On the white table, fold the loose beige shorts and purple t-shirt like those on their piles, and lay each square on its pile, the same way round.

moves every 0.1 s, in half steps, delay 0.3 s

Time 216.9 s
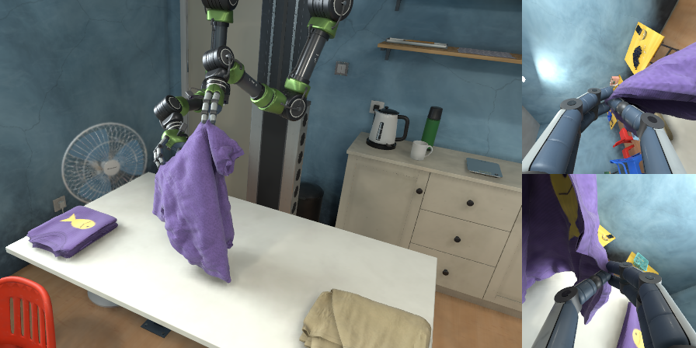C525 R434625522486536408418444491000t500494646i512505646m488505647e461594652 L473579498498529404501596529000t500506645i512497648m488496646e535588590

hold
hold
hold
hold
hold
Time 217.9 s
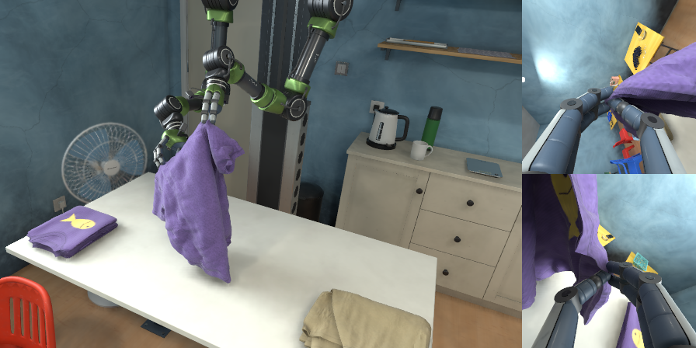C525 R434625522486536408418444491000t500494646i512505646m488505647e461594652 L473579498498529404501596529000t500506645i512497648m488496646e535588590

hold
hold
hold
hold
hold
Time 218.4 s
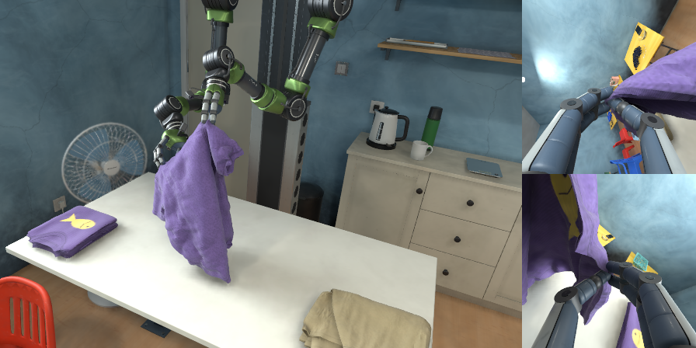C525 R434625522486536408418444491000t500494646i512505646m488505647e461594652 L473579498498529404501596529000t500506645i512497648m488496646e535588590

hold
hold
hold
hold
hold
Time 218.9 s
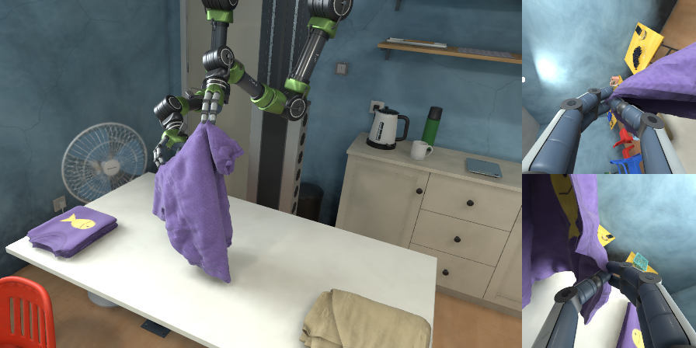C525 R434625522486536408418444491000t500494646i512505646m488505647e461594652 L473579498498529404501596529000t500506645i512497648m488496646e535588590

R498494502500500502500 L504496500
R496490500500500504500 L504496498500502500500
R492484499501500508500 L506496496500504500500
R490480499503500512500 L506496494500506500500
R486472497503498516500 L510496493500508500500
R484468497505498520500 L509494491500508500500
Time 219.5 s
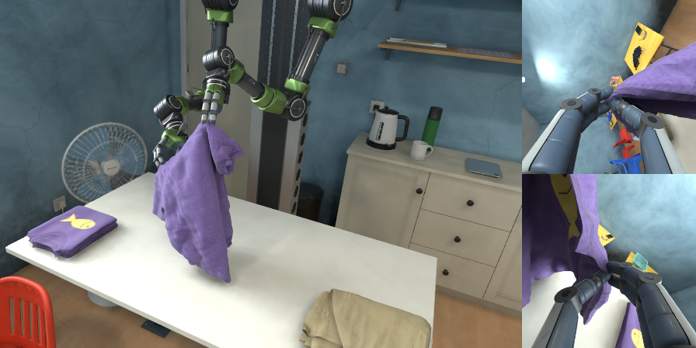C525 R434624522486536408418443491000t500494646i512505646m488505647e461594652 L473579498498529404501596529000t500506645i512497648m488496646e535588590

R482460495506498522500 L511494489500510500500
R479454493506500526500 L511494487500512500500
R479450491506500528500 L513494485500514500500
R479448491506500528500 L513494483500514500500
R481444489506498528500 L513494483500514500500
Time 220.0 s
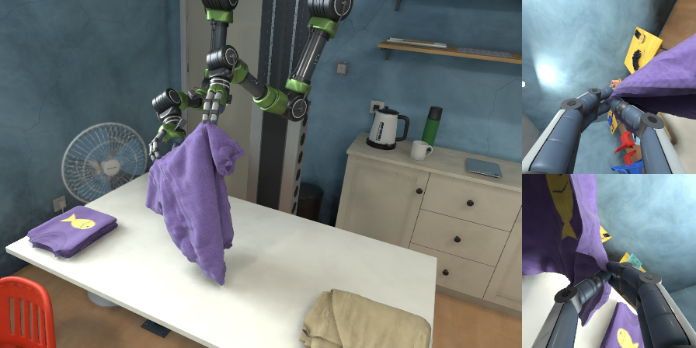C525 R430618521482537409426434488000t500494646i512504646m488505647e460594650 L474578496492529405503596529000t500506645i512497648m488496646e537588590

R481444491506498528500 L513494483500514500500
R483442489506498528500 L513494485500514500500
R485442489506500528500 L513494485500514500500
R489442487506500528500 L513494485500514500500
R491442487506500528500 L513492483500512500500
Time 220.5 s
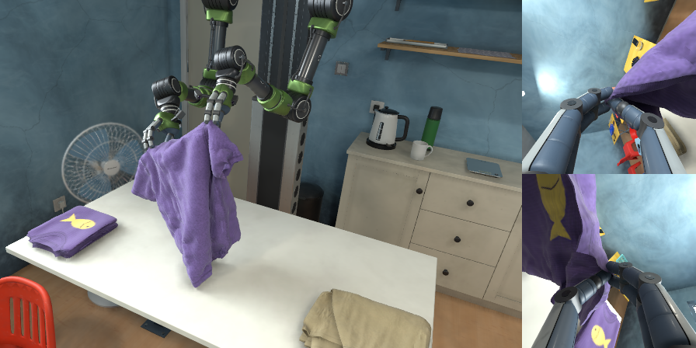C525 R426608519476537410440422484000t500494646i512504646m488505647e458593645 L476577492483529406506596529000t500506645i512497647m488496646e539589589

R493440484506498528500 L513492483500512500500
R493440484506498528500 L513492483500512500500
R493438484506498528500 L511494485502514500500
R495438484506500528500 L511494485500514500500
R497438484506500528500 L511494485500514500500
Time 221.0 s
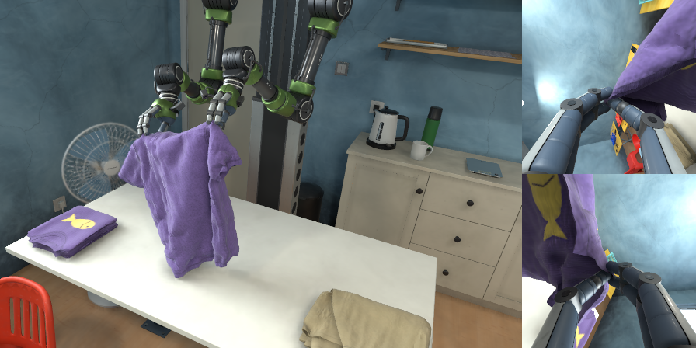C525 R423596516470535411456412480000t500494646i512504646m488505647e457592638 L478576488475530408508595529000t500506645i512497647m488496646e541589587

R501438482506500528500 L513492485500514500500
R501442482506498526500 L513494485500512500500
R503446484506498524500 L511494487500512500500
R503454488505498520500 L509496489500510500500
R503462490505500516500 L507496491500508500500
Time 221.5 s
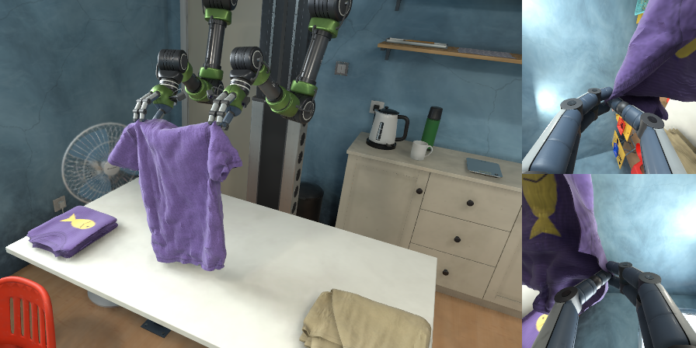C525 R422584513464533413474407476000t500494646i512504646m488505647e456590630 L479576485466530411511595528000t500506645i512498647m488496646e543589585

R503470492503500512500 L506496494500506500500
R504478494503500510500 L504496498
R502486498 L502496500
R502492500500500504500
hold
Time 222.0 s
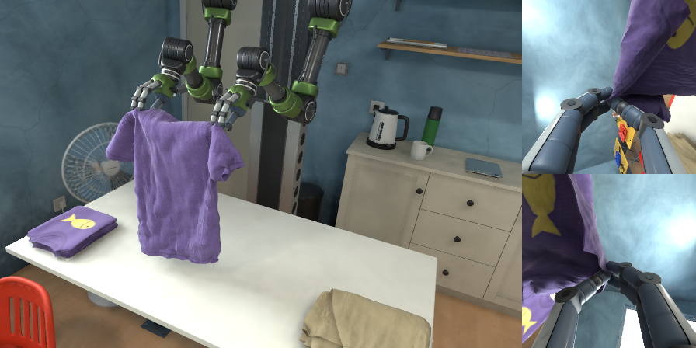C525 R422576510461531413485405472000t500494646i512504646m488505647e456588624 L481575482461530413513595528000t500506645i512498647m488496647e543588584

hold
hold
hold
hold
hold
